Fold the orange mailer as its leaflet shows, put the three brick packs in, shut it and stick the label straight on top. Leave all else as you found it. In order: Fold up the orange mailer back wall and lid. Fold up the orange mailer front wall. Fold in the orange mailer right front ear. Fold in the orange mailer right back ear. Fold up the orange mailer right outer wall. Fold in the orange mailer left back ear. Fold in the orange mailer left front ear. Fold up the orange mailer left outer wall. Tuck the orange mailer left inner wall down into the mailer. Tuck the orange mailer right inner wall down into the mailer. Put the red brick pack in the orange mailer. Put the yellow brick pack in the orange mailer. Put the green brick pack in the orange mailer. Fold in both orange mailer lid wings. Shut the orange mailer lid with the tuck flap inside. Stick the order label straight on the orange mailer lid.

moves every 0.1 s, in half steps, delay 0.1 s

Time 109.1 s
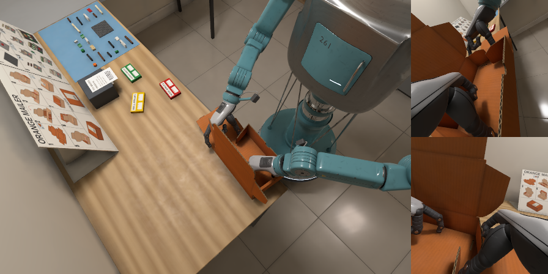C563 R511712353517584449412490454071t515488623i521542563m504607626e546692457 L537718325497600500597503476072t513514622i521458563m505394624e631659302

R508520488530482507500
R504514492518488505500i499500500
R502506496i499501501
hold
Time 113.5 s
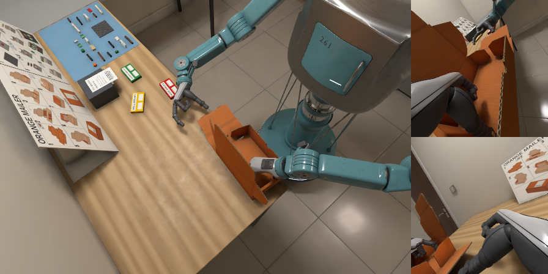C563 R482709380562524425426485434071t515488623i521542563m504607626e529683464 L538718323497600501597503476073t514515621i521458563m505395624e632659301

L508532498
L508534498
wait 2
R515514474
R529526451 L508536498
R532522447502500498500
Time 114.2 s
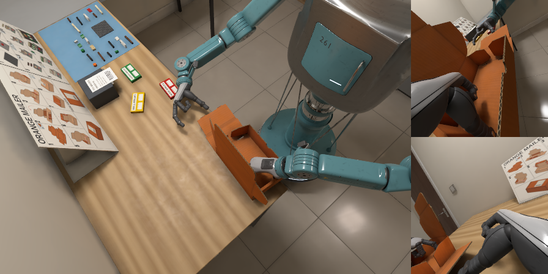C563 R483710378562524425426486434071t515488623i521542563m504607626e530683463 L538718323497600501597503476073t514515621i521458563m505395624e632660301

R523508459506502494500
R517490470514502486500
R513474476521502481500
R513470474525498479500
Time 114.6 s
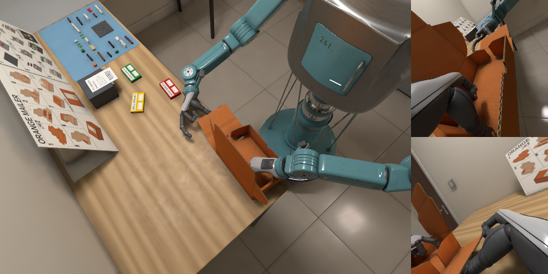C563 R489711369562525426425493434071t515488623i521542563m504607626e532685461 L538718323497600501597503476073t514515621i521458563m505395624e632660301

R517476468527492479500
R521480461527488481500
R523486457525488483500
R515494470516494488500 L508536498500500494500
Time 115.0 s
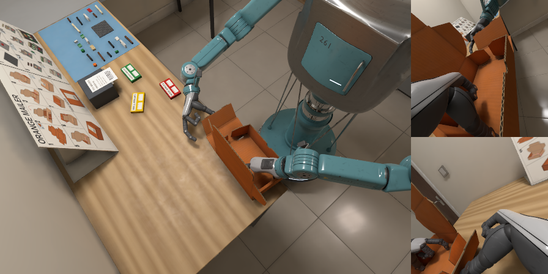C563 R494706362571529436430519431071t512488623i521542563m504607626e525680462 L538718323497600501597503476073t514515621i521458563m505395624e632660301

R504498486
R498500496502500498500
hold
hold
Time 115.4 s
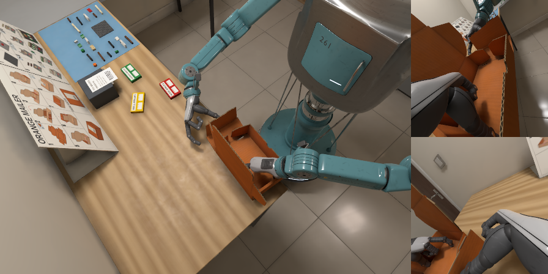C563 R496705360573530439432524431072t511488622i521542563m504607626e524679461 L538718323497600500597503476073t514515621i521458563m505395624e632660301

R488480512e487488520
R477458523502502500500
R483456522506508500500
R500468508508514500500
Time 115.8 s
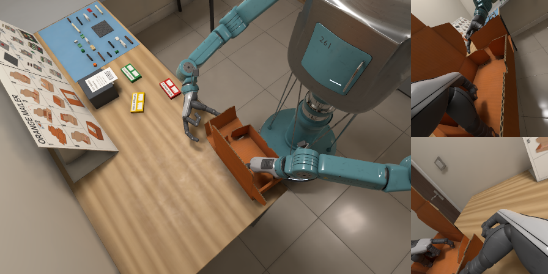C563 R493699363573530438431525432072t513487623i521542563m504607626e521676466 L538718323497600500597503476073t514515621i521458563m505395624e632660301

R520480497514520502500
R532484487518524503500
R545488481518526501500
R551494479518528501500
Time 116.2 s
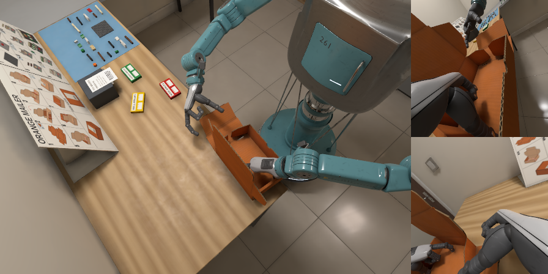C563 R497695363564538433423529444072t515488623i521542563m504607626e520673473 L538718323497600500597503476073t514515621i521458563m505395624e632660301

R561508484518528503500
R566522490516528502500
R564534490516526502500
R558538486514520502500
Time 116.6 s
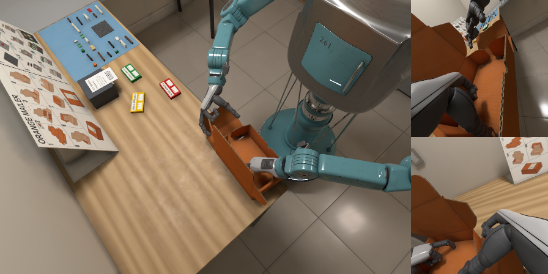C563 R511697360547549426412534467072t515488623i521542563m504607626e528680473 L538718323497600500597503476073t514515621i521458563m505395624e632660301

R553528476508512500500
R547514465504506500500
R539506451
R532504441
